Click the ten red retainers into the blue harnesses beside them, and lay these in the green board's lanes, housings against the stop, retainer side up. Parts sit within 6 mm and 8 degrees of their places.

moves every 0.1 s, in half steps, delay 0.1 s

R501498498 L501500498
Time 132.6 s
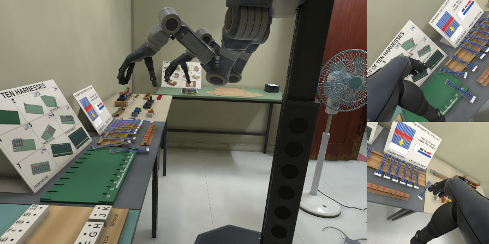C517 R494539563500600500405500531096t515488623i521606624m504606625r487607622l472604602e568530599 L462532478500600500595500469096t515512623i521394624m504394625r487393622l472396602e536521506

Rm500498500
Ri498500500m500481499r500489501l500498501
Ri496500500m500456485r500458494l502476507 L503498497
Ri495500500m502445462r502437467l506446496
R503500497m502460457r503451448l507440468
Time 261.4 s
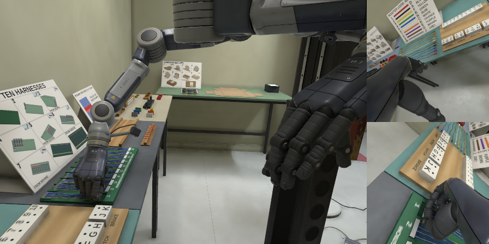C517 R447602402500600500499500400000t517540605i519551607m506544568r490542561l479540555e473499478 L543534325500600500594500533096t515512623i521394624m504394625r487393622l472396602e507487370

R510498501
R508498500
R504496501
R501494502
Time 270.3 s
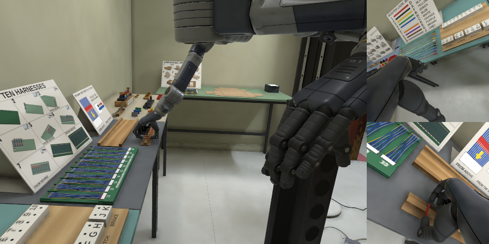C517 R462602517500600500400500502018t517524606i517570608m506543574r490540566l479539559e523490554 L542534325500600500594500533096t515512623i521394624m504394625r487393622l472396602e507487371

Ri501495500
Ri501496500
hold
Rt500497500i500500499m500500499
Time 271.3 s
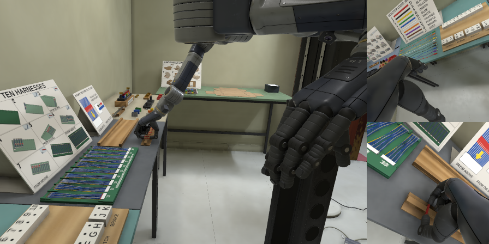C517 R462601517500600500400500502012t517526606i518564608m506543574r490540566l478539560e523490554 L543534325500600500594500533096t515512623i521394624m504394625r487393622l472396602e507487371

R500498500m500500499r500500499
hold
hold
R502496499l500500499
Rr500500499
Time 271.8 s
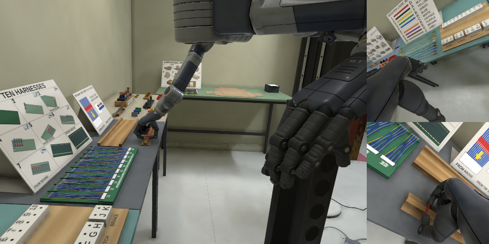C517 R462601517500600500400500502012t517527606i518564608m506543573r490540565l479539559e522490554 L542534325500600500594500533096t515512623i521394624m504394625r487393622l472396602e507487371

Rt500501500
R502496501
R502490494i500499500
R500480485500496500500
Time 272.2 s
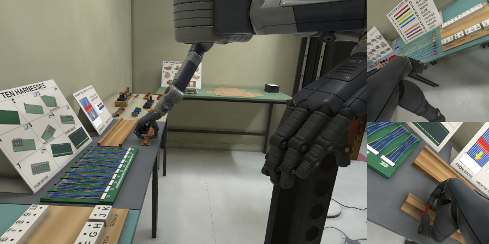C517 R462601517500600500400500502011t517527607i518564608m506543573r490540564l479539558e522489554 L542534325500600500594500533096t515512623i521394624m504394625r487393622l472396602e507487371

R496480470500486500500
R493490448500476500500
R490498429500470500500e466510487
R487498418500466500500e459510483
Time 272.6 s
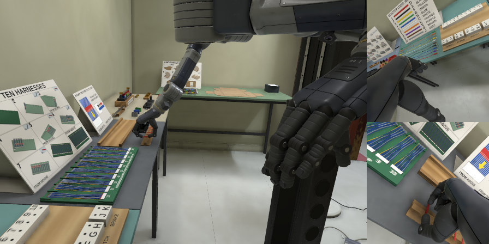C517 R461598508500600500401500489011t517527607i518564608m506543573r490540564l479539558e517488552 L543534325500600500594500533096t515512623i521394624m504394625r487393622l472396602e507487371

R486498413500464500500e445506475
R484498413500462500500e438502469
R486498413500462500500e437500464
R486498413500464500500e433496457
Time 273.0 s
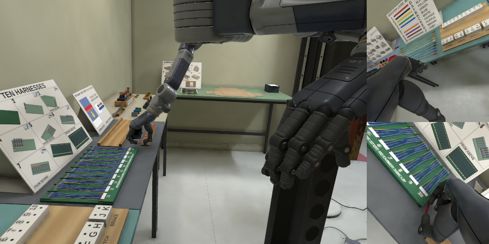C517 R458598489500600500408500462011t517527607i518564608m506543573r490540564l479539558e504489545 L542534325500600500594500533096t515512623i521394624m504394625r487393622l472396602e507487371

R486498413500464500500e432496451
R486498413499462502500e435494447
R486498413498462501500
R485498415498464499500
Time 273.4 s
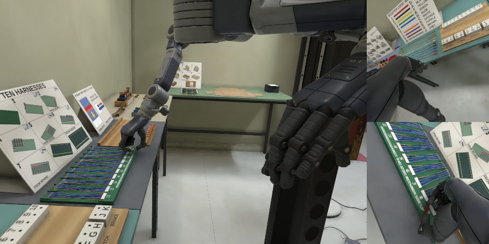C517 R455598470500600500422500437011t517527607i518564608m506543573r490540564l479539558e490487533 L542534325500600500594500533096t515512623i521394624m504394625r487393622l472396602e507487370

R485498415500464500500
R486498413500464500500
R486498413500464500500
R486498413499462502500
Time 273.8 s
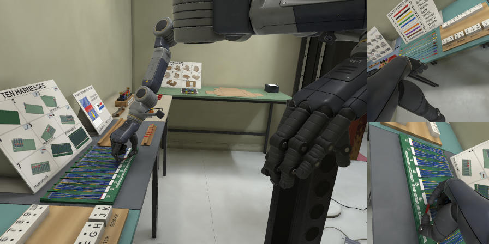C517 R452598451501600500443501418011t517527607i518564608m506543573r490540564l479539558e479486517 L542534325500600500594500534096t515512623i521394624m504394625r487393622l472396602e507487370

R488498414499462502500
R487498416498464499500
R485498415498464499500
R485498415500464500500e483520425
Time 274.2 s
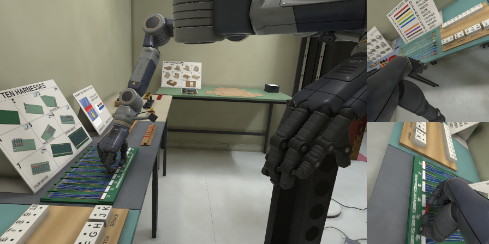C517 R449598432500600500468500405011t517527607i518564608m506543573r490540564l479539558e472486500 L543534325500600500594500533096t515512623i521394624m504394625r487393622l472396602e507487370

R486498420499466502500e488522428
R489498427499468502500e492524430
R493506442500474500500e499534448
R495516465500484500500e505544472
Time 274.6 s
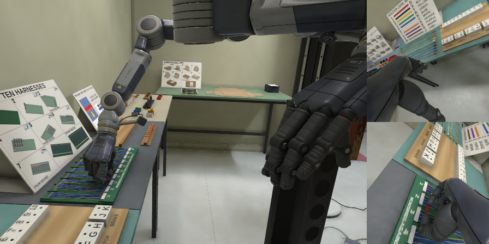C517 R446598414500600500493500400011t517527607i518564608m506543573r490540564l479539558e471491485 L543534325500600500594500533096t515512623i521394624m504394625r487393622l472396602e507487370

R498518485e507538489
Re503518497
hold
hold
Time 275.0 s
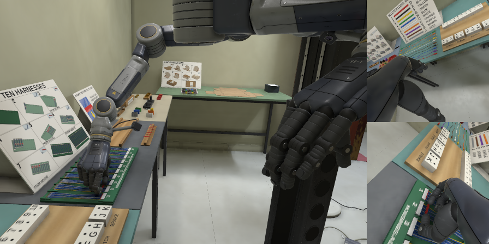C517 R445601411500600501498501400011t517527607i518564608m506543573r490540564l479539558e472496484 L543534325500600500594500533096t515512623i521394624m504394625r487393622l472396602e507487370

hold
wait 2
R501500502
hold
hold
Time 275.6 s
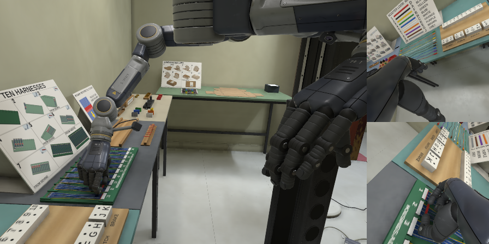C517 R445601411500600500498500400011t517527607i518564608m506543573r490540564l479539558e472496485 L543534325500600500594500533096t515512623i521394624m504394625r487393622l472396602e507487370

R502498501500498500500
hold
hold
R504500501
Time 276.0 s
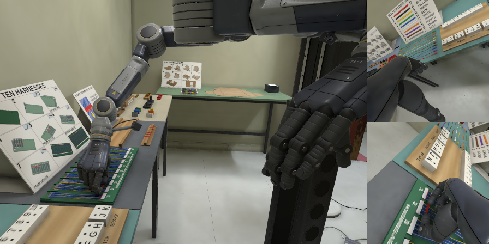C517 R445601411500600500498500400011t517527607i518564608m506543573r490540564l479539558e472496484 L543534325500600500594500533096t515512623i521394624m504394625r487393622l472396602e507487370

R504502501500502500500
R506504502
R506504502
R504502501499502502500
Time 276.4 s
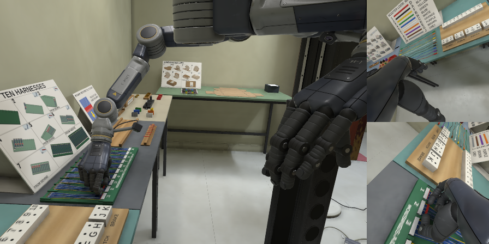C517 R446602411500600500498500400011t517527607i518564608m506543573r490540564l479539558e472497484 L543534325500600500594500533096t515512623i521394624m504394625r487393622l472396602e507487370

hold
hold
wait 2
Rt500499500i500501500
Rt500498500i500502500
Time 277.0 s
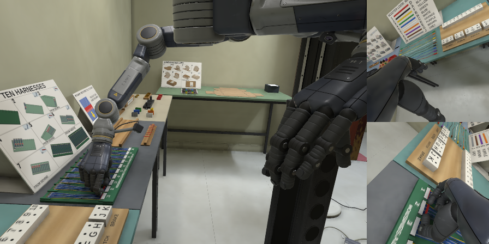C517 R446602411500600500497500400011t517527607i518564608m506543573r490540564l479539558e472497485 L543534325500600500594500533096t515512623i521394624m504394625r487393622l472396602e507487370

hold
Rt499500500i500503500r500500501
Rt500501500m500500501l500500501
R499498502
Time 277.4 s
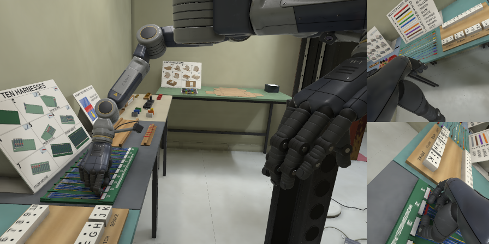C517 R446602411500600500497500400014t517526607i518567608m506543573r490540564l479539558e472497485 L543534325500600500594500533096t515512623i521394624m504394625r487393622l472396602e507487370

R498496501r500500501l500500501
R490496499
R484498500m500500501
R489498501
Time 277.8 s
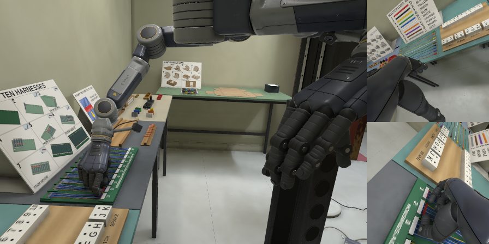C517 R444602411500600500497500400014t517526607i518568608m506543574r490540566l478539559e472497484 L543534325500600500594500533096t515512623i521394624m504394625r487393622l472396602e507487370

R498498501
hold
hold
Rt500505500i500494500
R501500502
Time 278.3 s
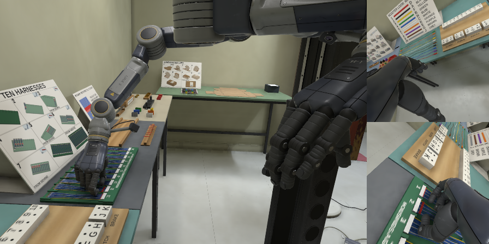C517 R443602411500600500497500400012t517528607i518567608m506543574r490540566l478539559e472497484 L543534325500600500594500533096t515512623i521394624m504394625r487393622l472396602e507487370

R499500502i500494500
Ri501494500
Rt500501500i501494500
Rt501502500i501494500
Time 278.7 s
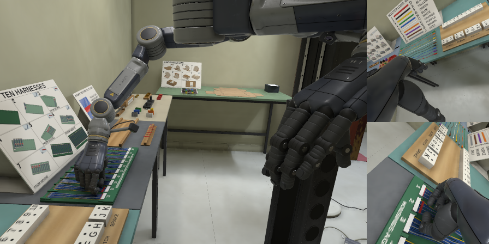C517 R443602411500600500497500400004t517532607i518558609m506543574r490540566l478539559e472498484 L543534325500600500594500533096t515512623i521394624m504394625r487393622l472396602e507487370

Rt500503500i500494500
Rt500504500i500494499
Rt500504500
Rt500504499
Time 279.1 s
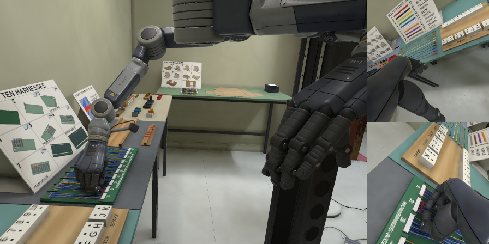C517 R443602411500600500497500400000t517536607i519552608m506543574r490540566l478539559e472498484 L543534325500600500594500533096t515512623i521394624m504394625r487393622l472396602e507487370

Rt500503500
R504500501t500504500
Rt500504500
R504500501t500502500i500499500
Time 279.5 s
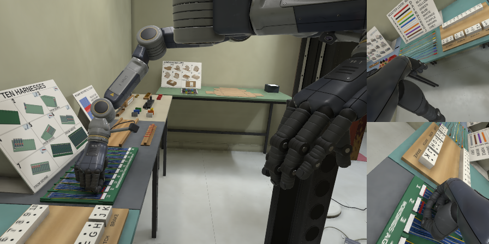C517 R443602411500600500497500400000t517540607i519552608m506543574r490540566l478539559e472498484 L543534325500600500594500533096t515512623i521394624m504394625r487393622l472396602e507487370

R504500499t501502498i501497498m500500499r500500499
R506500500m500500497r500500498l501501498
R508500500t500502498r500500497
R510498503m500500497r500500497l501500497
R510498501m500500497r500501498l500500498
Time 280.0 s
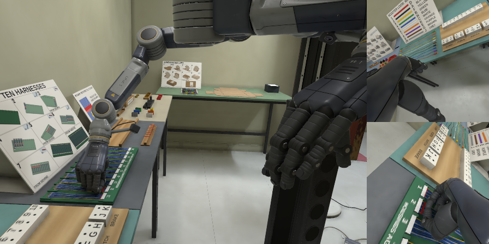C517 R444603411500600500497500400000t518540606i520551607m506543572r490540563l479540557e472497484 L543534325500600500594500533096t515512623i521394624m504394625r487393622l472396602e507487370

R510498501r500501498
R510498503t501504498i501496498m500501498l500501499
R508498502t501506497i501494497m500500497r499501498l500501498
R508498502m500500497r499500497
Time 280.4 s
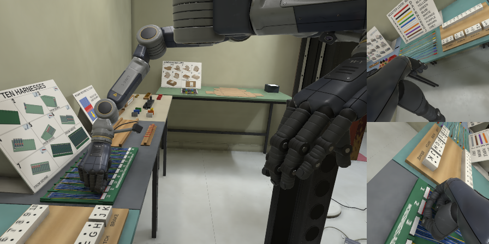C517 R445602412499600500497500400000t518540606i520551607m506544568r490541561l479540555e472497485 L543534325500600500594500533096t515512623i521394624m504394625r487393622l472396602e507487370

R510500501m500500497r500501497l500501498
R514500502m500500497r500501497l500501498
R518498501m500501498l500501498
R523498500t500502499i499498499m500501498r500501498l500501498
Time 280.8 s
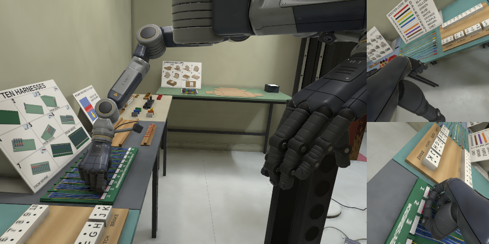C517 R445602412499600500496500400000t518540606i521550608m506544564r490542557l478542552e472496485 L542534325500600500594500533096t515512623i521394624m504394625r487393622l472396602e507487370

R525498499m500501500r500500501l501500500
R525500499t500501499i499499499m500500502l501499502
R524500496i500498498m500499503r500499503
R518500496m500499503l500499502
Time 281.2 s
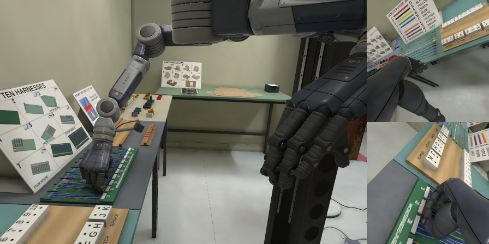C517 R446602412498600500496500400000t517540606i519552608m506544565r490542558l479541553e472495486 L542534325500600500594500533096t515512623i521394624m504394625r487393622l472396602e507487370

R507502496
R501502496m500500502r500500501
R499498498
R496498499l501500501
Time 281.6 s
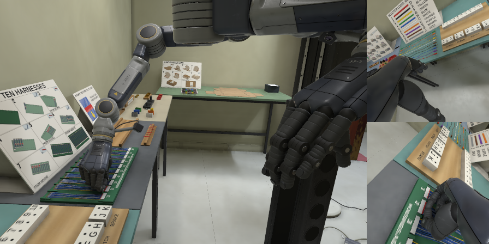C517 R446602412500600500497500400000t517539606i519551607m507543567r490542560l478541554e472496485 L543534325500600500594500534096t515512623i521394624m504394625r487393622l472396602e507487370

R492498500
R492498500
hold
R500498500
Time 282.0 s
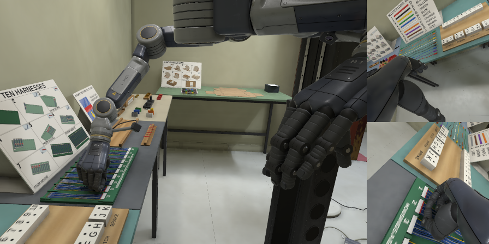C517 R444602412500600500497500400000t517539606i519551607m507544568r490542560l479541555e472497484 L543534325500600500594500533096t515512623i521394624m504394625r487393622l472396602e507487370

hold
hold
R504500501
R506504502
R506504502
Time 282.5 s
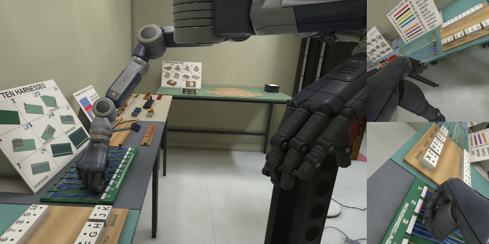C517 R444602412500600500497500400000t517539606i519551607m507544568r490542560l479541555e472497484 L543534325500600500594500533096t515512623i521394624m504394625r487393622l472396602e507487370

R506500500
R508500500
hold
R505498503
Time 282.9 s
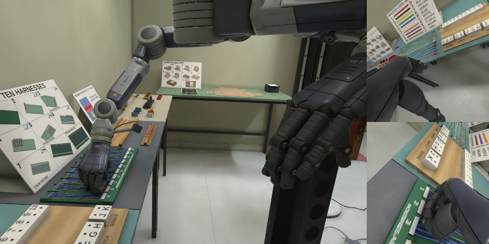C517 R445602411500600500497500400000t517539606i519551607m507544568r490542560l479541555e472497485 L543534325500600500594500533096t515512623i521394624m504394625r487393622l472396602e507487370

R507498504
R508498502t501503499i501497499
R510498501t501505497i501495497m500500499r500500499l500500499
R515498500t501507497i501494496m500501498r500501498l500500498
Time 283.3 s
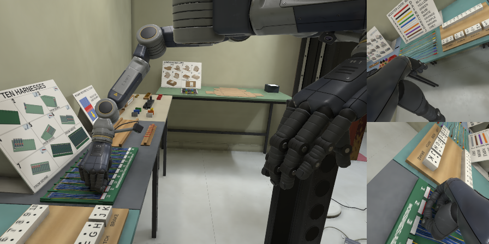C517 R446602412499600500496500400000t517540606i519551608m507544568r490542560l479541555e472496485 L542534325500600500594500533096t515512623i521394624m504394625r487393622l472396602e507487370

R520498501t501506497m500500497r500501497
R523498500m500500497l500501498
R525498499m500500497r499501498l500501498
R525500499t501503498i501495497r499501498l500501498
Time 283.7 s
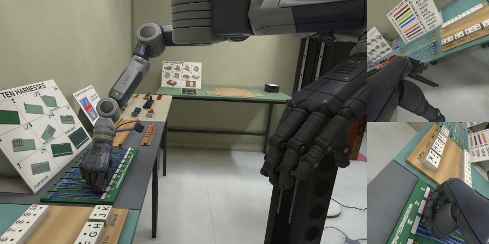C517 R446602412498600500496500400000t517541605i519552608m507544564r490543557l478541552e472495486 L542534325500600500594500533096t515512623i521394624m504394625r487393622l472396602e507487370

Rt500500499i501497499m500501500r500500499l500500499
R515502498m500500502r500499501l500499501
R501504498i501498498m500500503r500499503l501499503
R499502498m500499503r500499503
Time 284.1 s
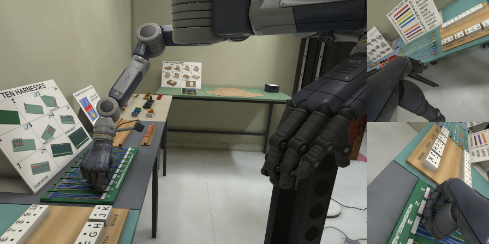C517 R446602412499600500497500400000t517540605i520551608m507544565r490542558l478541552e472496485 L543534325500600500594500534096t515512623i521394624m504394625r487393622l472396602e507487370

R496498499
R492496500i500498499m500500502l500500501
R489496501r500500501
R492498500
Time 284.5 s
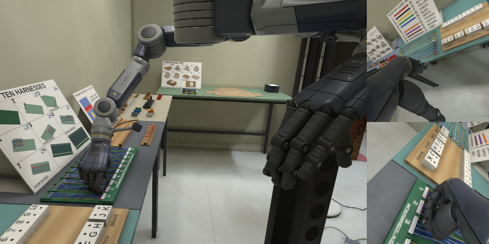C517 R444601412500600500497500400000t517540605i520551607m507544568r490542560l478541554e472496485 L543534325500600500594500534096t515512623i521394624m504394625r487393622l472396602e507487370

hold
R502498501
hold
R501496502t500501500
R503482505t500497501i499504500m500500502r500499501l501500501
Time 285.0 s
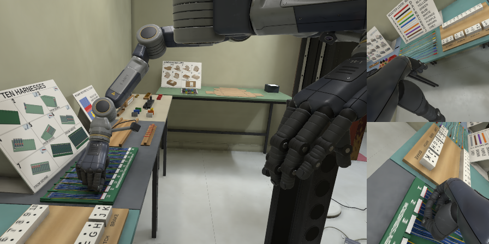C517 R444601412500600500497500400000t517540605i520551607m507544568r490542560l478541555e472496485 L543534325500600500594500533096t515512623i521394624m504394625r487393622l472396602e507487370

R503468511500504500500t500489502i498513501m500499503r500498503l501498503
R506474531500512500500t500485501i498519500m500499504r500499505
R510486555500520500500t500487500i498515500m500499504l500499503
R515494574498528499500t500492500m499501503r500500502
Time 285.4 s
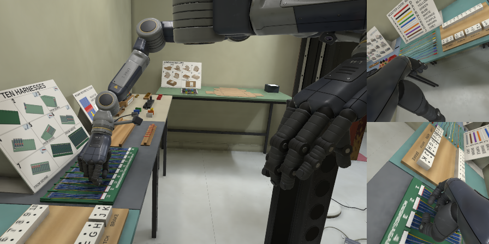C517 R445596418500600500488500401015t517526607i517569608m507543572r490540565l479539558e471490491 L543534325500600500594500533096t515512623i521394624m504394625r487393622l472396602e507487370

R518498588500534500500t500497500r500500501
R519500592500536500500l500500501
R517500592500534500500
R519500592501534498500
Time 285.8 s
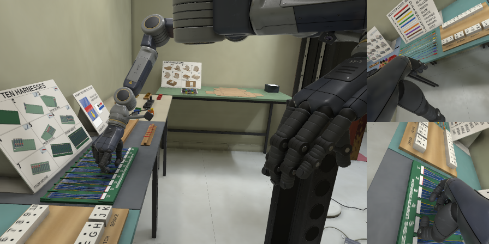C517 R448596438499600500463500407019t517523607i517571608m506544574r490540566l478539559e475486508 L543534325500600500594500533096t515512623i521394624m504394625r487393622l472396602e507487370

R519500592501536498500
R517498590500536500500
R517498592500536500500
R517500592500536500500
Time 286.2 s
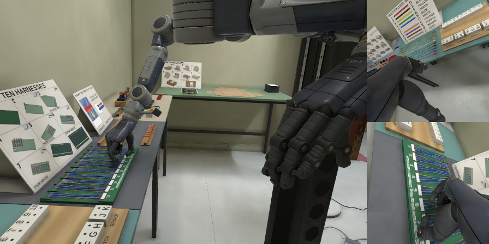C517 R451596458500600499439500421019t517523607i517571608m506544574r490540566l478539559e483485525 L543534325500600500594500533096t515512623i521394624m504394625r487393622l472396602e507487370

R519500592502534501500e545496556
R519500590502534501500
R517498590500536500500
R517500590500536500500
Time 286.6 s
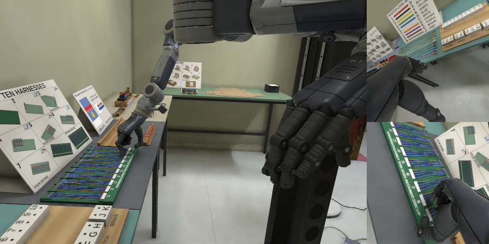C517 R454596478500600500420500440019t517523607i517571608m506544574r490540566l478539559e495484539 L542534325500600500594500533096t515512623i521394624m504394625r487393622l472396602e507487370

R517500592500534500500
R517500592501534498500
R519498590501536498500
R519498590502536501500
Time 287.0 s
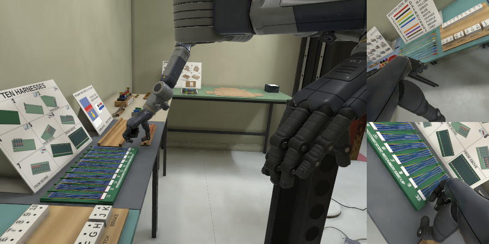C517 R457596499500600499407500464019t517523607i517571608m506544574r490540566l478539559e509484549 L543534326500600500594500533096t515512623i521394624m504394625r487393622l472396602e507487370

R517498590502536501500
R516498587500534500500
R515500583500532500500e541494515
R513506561500524500500e527498509
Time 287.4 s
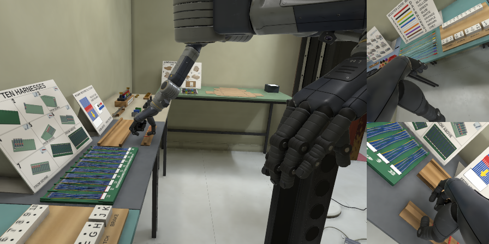C517 R460596518500600499401500489019t517523607i517571608m506544574r490540566l478539559e521484554 L543534326500600500594500533096t515512623i521394624m504394625r487393622l472396602e507487371

R510510540502516501500
R506506518
R503500505500502500500
hold
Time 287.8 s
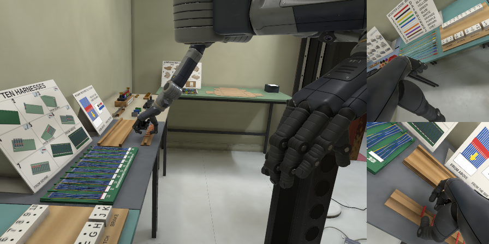C517 R461598524500600500400500497019t517523607i517571608m506544574r490540566l478539559e524485555 L542534326500600500594500533096t515512623i521394624m504394625r487393622l472396602e507487371

hold
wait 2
R502506499
R503512497
R503514497500502500500
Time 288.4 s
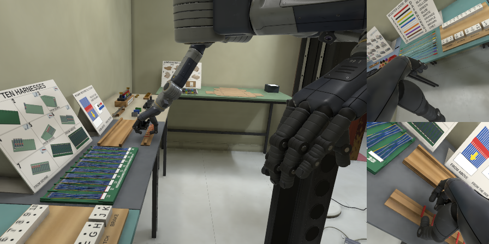C517 R461599523500600500400500497019t517523607i517571608m506544574r490540566l478539559e524486555 L542534325500600500594500533096t515512623i521394624m504394625r487393622l472396602e507487371

R502514499
hold
hold
hold
